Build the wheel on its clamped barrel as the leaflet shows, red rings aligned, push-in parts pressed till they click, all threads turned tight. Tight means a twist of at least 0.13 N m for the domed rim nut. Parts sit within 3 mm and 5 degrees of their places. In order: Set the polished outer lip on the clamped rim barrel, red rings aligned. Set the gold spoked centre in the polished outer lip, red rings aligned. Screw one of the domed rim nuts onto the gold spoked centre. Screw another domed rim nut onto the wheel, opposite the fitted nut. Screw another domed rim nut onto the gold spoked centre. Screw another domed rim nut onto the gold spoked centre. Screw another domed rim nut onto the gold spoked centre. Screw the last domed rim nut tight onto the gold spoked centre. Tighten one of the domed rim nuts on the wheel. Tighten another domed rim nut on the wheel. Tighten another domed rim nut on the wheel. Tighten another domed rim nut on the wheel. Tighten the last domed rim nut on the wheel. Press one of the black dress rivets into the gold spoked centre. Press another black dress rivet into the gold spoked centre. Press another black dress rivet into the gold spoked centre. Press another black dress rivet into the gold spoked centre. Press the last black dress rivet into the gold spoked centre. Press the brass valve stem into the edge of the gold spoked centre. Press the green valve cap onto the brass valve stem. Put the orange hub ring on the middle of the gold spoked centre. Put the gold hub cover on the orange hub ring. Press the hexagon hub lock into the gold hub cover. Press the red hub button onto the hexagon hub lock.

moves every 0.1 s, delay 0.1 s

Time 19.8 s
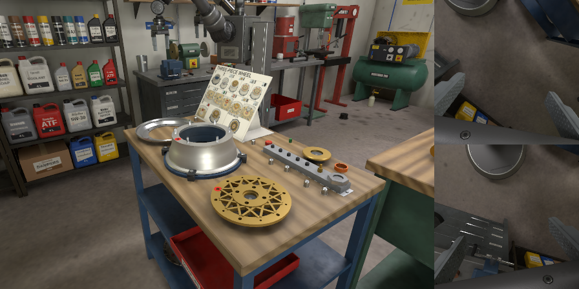C525 R471524736500600500459500409110e485447796 L417536656500600500459500409110e455447606

B554504583
B555504583
B556504585
B556505586
B555505585
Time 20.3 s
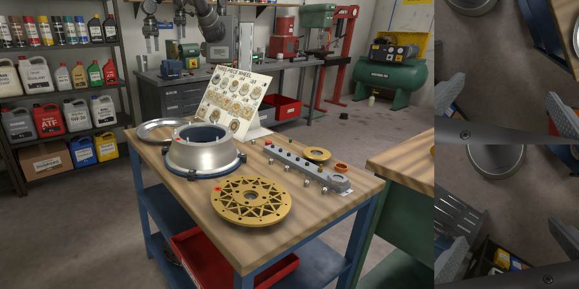C525 R436524719500600500491500400110e435447781 L411536625500600500491500400110e462447592

B554505583
B553504579
B551504576
B549504574
B545504569
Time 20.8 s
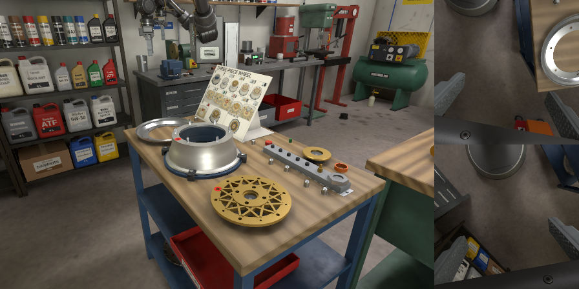C525 R413524696500600500518500402110e391447753 L415536599500600500518500402110e474447580

B542503563
B538503556
B533502549
B528502542
L500499502 B523502535
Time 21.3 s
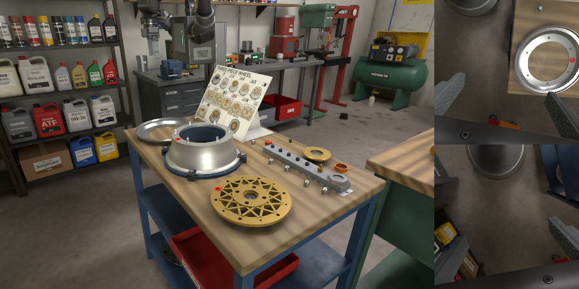C525 R399524671500600500541500409110e365447723 L423536577500600500541500409110e485447574

R501499502 B518501528
B513501518
B507501511
R500500502 L500499502 B503501505
L500499502 B506501502
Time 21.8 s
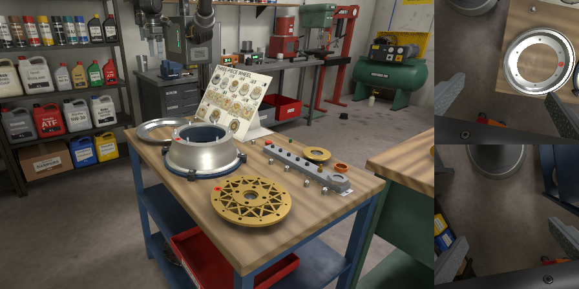C525 R394524659500600500551500414110e356447710 L428536568500600500551500414110e489447572

B513501502
B521501501
B529501498
B536501495
B543500493
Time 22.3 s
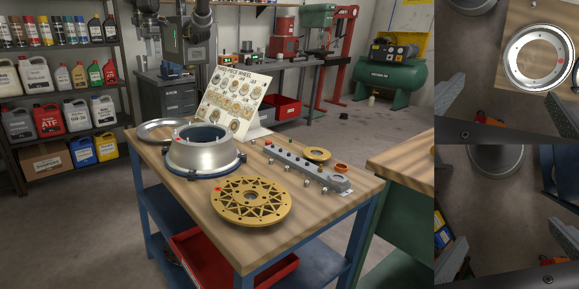C525 R389524655500600500552500415110e349447704 L424536564500600500552500415110e484447568

R499500501 B549500492
B555500493
B560499495
B565499495
B568499496
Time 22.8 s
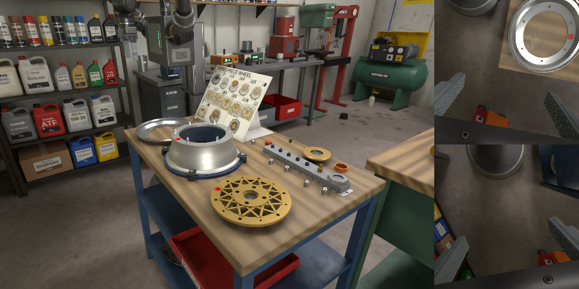C525 R366524641500600500552500415110e327447690 L401536551500600500552500415110e462447554

B571499497
B572499497
B575499498
B575499499
B575499500
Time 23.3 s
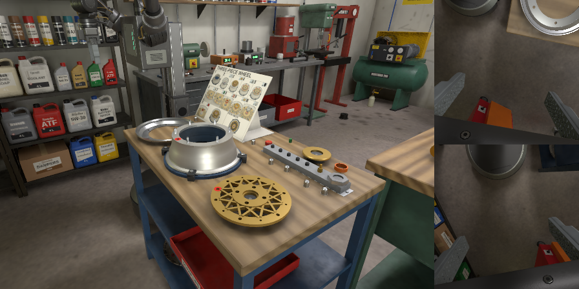C525 R334524622500600500552500414110e295447671 L369536531500600500552500414110e429447535

B573499501
B571499502
B569499502
B565499502
B560499503
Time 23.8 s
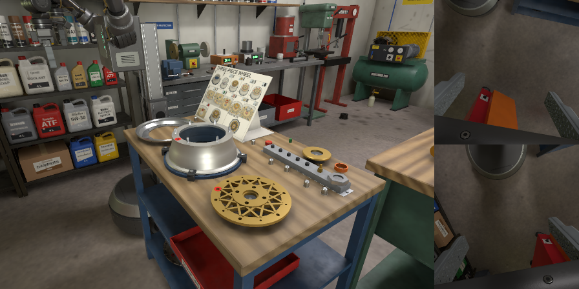C525 R301524602500600500552500414110e263447652 L336536512500600500552500414110e397447515

B555499503
B550499503
B544499503
B537499503
B529499503
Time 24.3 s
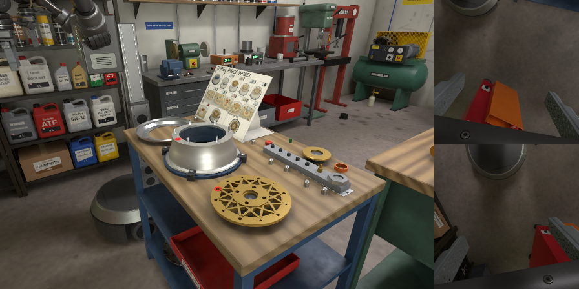C525 R277524587500600500552500414110e239447637 L312536497500600500552500414110e373447501

B522500503
B515500502
B507499500
B503499501
B505499506
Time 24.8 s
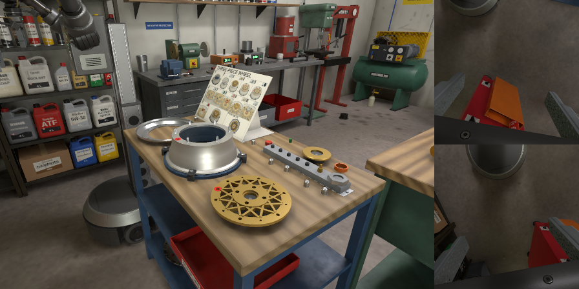C525 R268524581500600500552500415110e230447631 L304536491500600500553500415110e365447495

B510500513
B515500522
B520500529
B525500536
L501500499 B529501544
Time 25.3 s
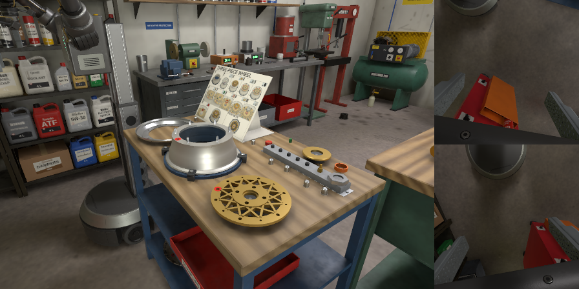C525 R266524575500600500557500418110e225447622 L307536487500600500557500418110e367447494

B533501552
B537502557
R501500499 B541502562
B544503567
B547503571
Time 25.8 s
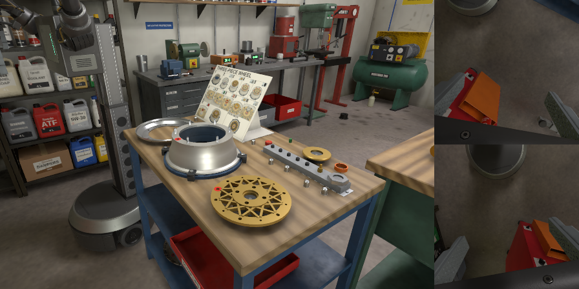C525 R263524554500600500570500429110e213447593 L318535474500600500571500429110e376447492

B551504576
L502500500 B554504579
B556505581
L501501499 B558505583
R501500499 B560505586
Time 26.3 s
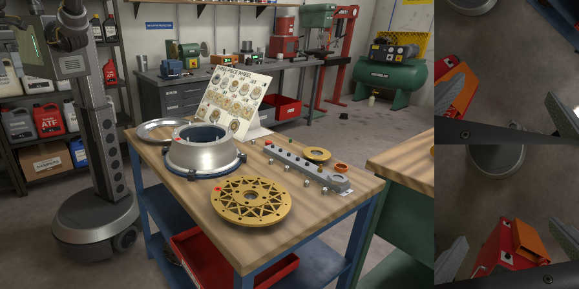C525 R264524521500600500587500450110e206447546 L339536459500600500587500450110e390447492

B561506587
B561506588
B562506586
B563506586
B562506586
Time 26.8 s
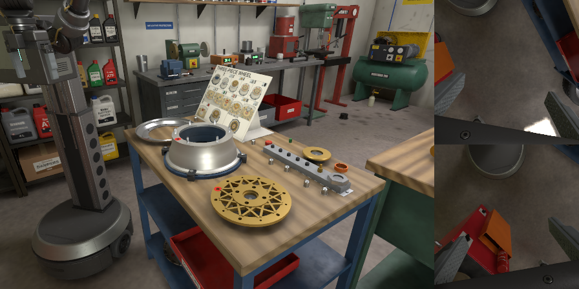C525 R277524484500600500598500480110e214447489 L367536449500600500598500480110e406447496

B560506585
B560505583
B559505582
B557505579
B555505578
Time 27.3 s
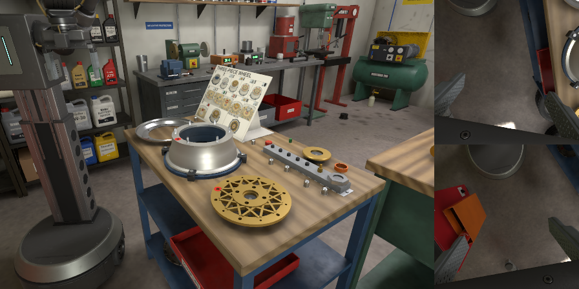C525 R300524453500600500599500512110e239447439 L397536448500600500599500512110e419447505

B552504572
B549504568
B547504565
B543504561
L500500500 B539503553
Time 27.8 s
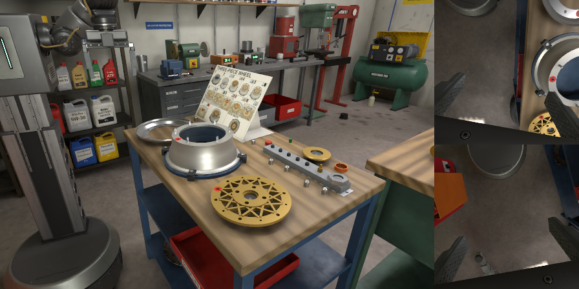C525 R328524434500600500593500538110e273447403 L422536455500600500592500538110e428447516

B536503547
B532502541
R498500500 B527502536
B523502528
B518501522
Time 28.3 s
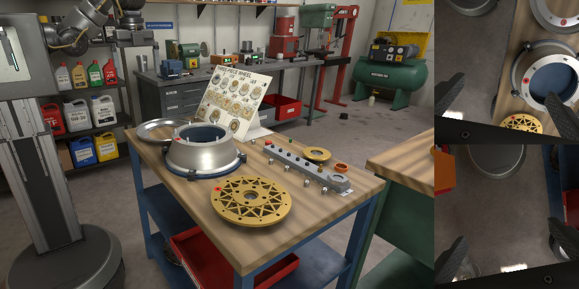C525 R348524425500600500584500554110e300447386 L438536463500600500584500554110e432447524

L499499500 B513501514
R498499500 L498499499 B508501510
B505501506
B508501502
B520501501
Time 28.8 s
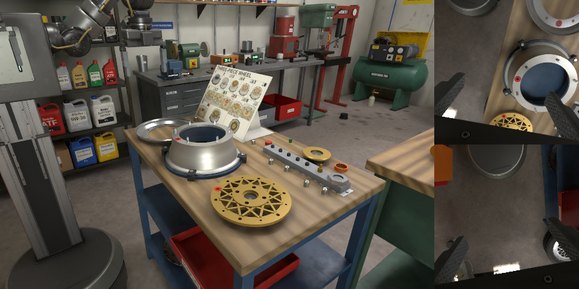C525 R355524422500600500581500559110e309447380 L443536465500600500581500559110e434447525

B536501498
B548500493
B553500490
B551500490
B540499490
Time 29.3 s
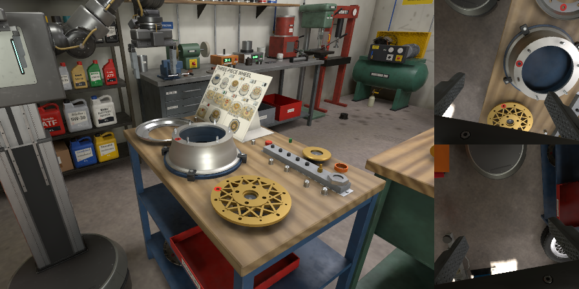C525 R368524408500600500580500560110e322447365 L454536452500600500580500560110e444447513

B524499490
hold
L495497506
hold
hold
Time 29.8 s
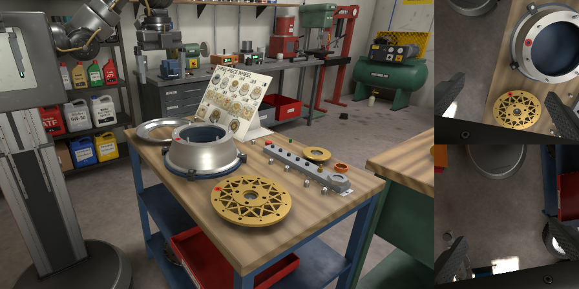C525 R373524398500600500581500558110e326447356 L460536440500600500581500558110e452447500

hold
hold
hold
hold
hold
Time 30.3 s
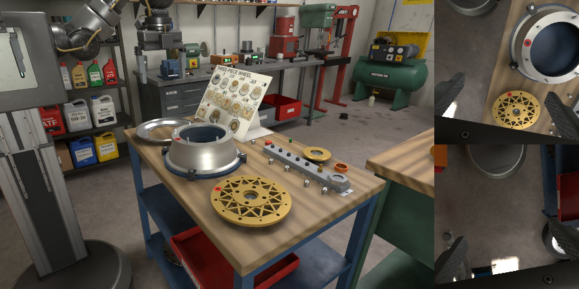C525 R374524398500600500581500559110e327447356 L461536440500600500581500559110e452447501

hold
hold
B502500501
B508500504
B517500508
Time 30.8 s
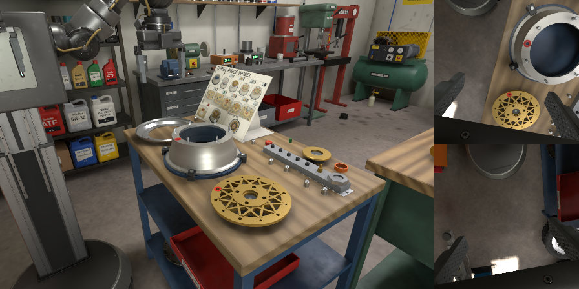C525 R373524398500600500581500559110e327447356 L461536441500600500581500559110e452447501

B528500513
B538501517
B547501522
B554501525
B560501527
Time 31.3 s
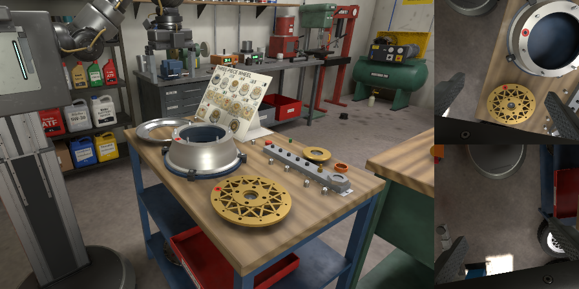C525 R386524389500600500578500563110e342447344 L471536436500600500578500563110e459447496

L500500501 B565502531
B569502534
B571502534
B572502534
R501500500 B571502535
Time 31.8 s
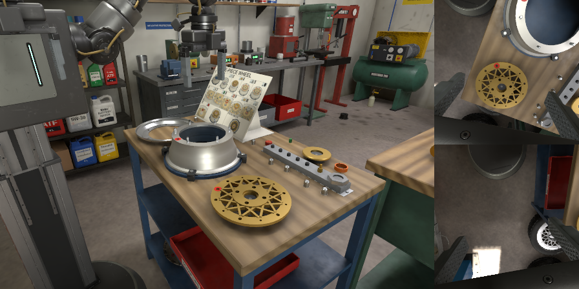C525 R411524372500600500571500570110e377447320 L491536427500600500571500571110e476447485

B568502533
B565502531
B559502528
B553502525
B544501521
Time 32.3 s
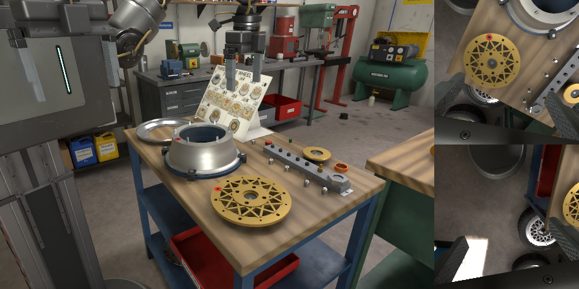C525 R447524355500600500561500579110e415447301 L519536420500600500561500579110e494447476

B536501516
R497499501 L497498500 B526501512
B516500508
hold
B501500505
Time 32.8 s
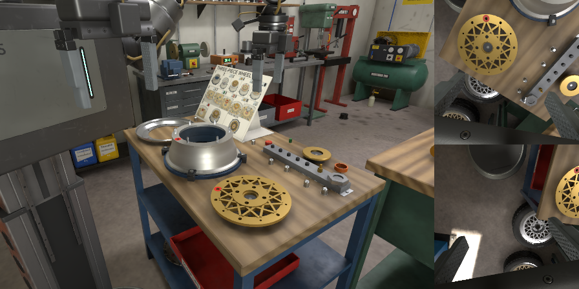C525 R464524348499600500557500582110e434447293 L532536417500600500557500582110e503447471

B500500511
L499500501 B500500518
B500500524
L502501501 B500500531
L500500502 B500500537
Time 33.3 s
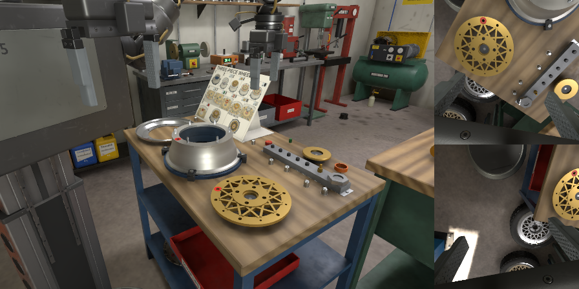C525 R464524350500600500554500584110e438447294 L530536422500600500554500584110e500447476

R499500501 B500500543
B500500548
B500500553
B500500559
B500500563
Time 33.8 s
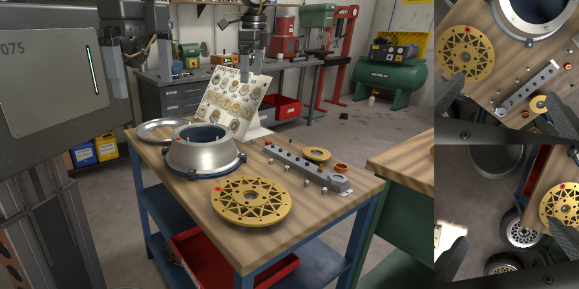C525 R470524363500600500539500592110e453447302 L523536444500600500539500592110e484447492

B500500568
R499499501 B500500573
B500501577
L499500501 B499501580
L499500501 B499501581
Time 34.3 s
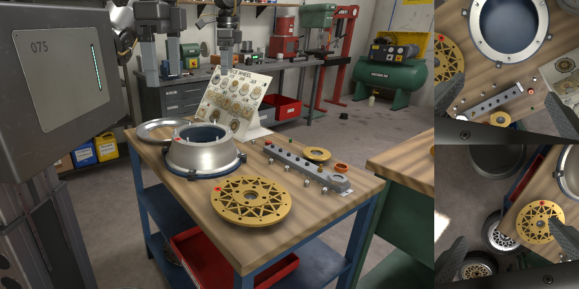C525 R474524380500600500517500598110e472447320 L507536471500600500517500598110e455447511

B500501584
B500501586
B500501587
B500501587
B500501588
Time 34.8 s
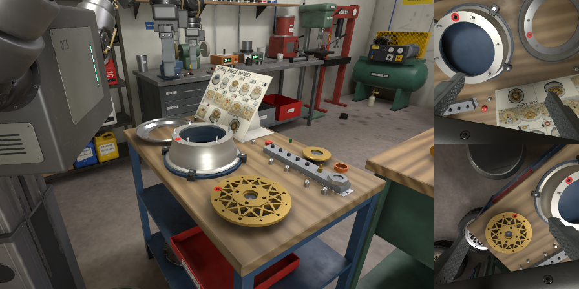C525 R472524407500600500484500599110e489447346 L473536504500600500484500599110e415447523

B499501589
B499501588
B500501588
B500501585
B499501583
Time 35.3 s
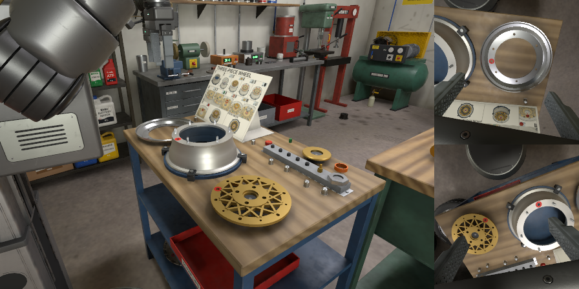C525 R462524430500600500453500589110e498447378 L433536523500600500453500588110e372447523

B499501580
B499501577
B500501573
B499501570
B499501564
